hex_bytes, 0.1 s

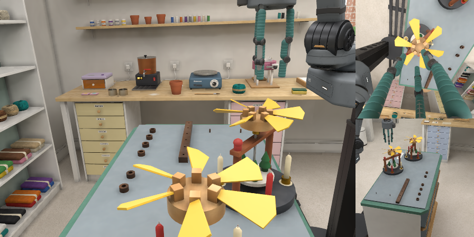R 203 108 619, 1 100 -1, -67 0 -74, 51. Base. Camera 1256, -1 33 94, 100 4 0

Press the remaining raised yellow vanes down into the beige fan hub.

82778E7848008008006A7800800800
